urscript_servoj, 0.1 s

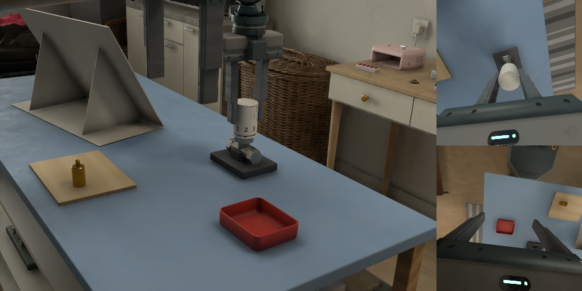R joints 100 45 -83 124 104 -98 80, 484 -198 274, 0 0 -100, 0 100 0, 128. L joints 86 5 -88 50 -94 88 127, 766 27 114, 0 0 -100, 99 -14 0, 49. Torso joints 745. Camera 137 -801 457, 52 77 -37, 83 -55 3
servoj([1.7500, 0.7836, -1.4485, 2.1608, 1.8137, -1.7043, 1.4006]) # right
rq_move(0) # right
servoj([1.4951, 0.0848, -1.5398, 0.8713, -1.6492, 1.5346, 2.2166]) # left
rq_move(158) # left
set_torso([0.745])

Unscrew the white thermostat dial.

servoj([1.4915, 0.0812, -1.5309, 0.8655, -1.6582, 1.5421, 2.8029]) # left
rq_move(178) # left
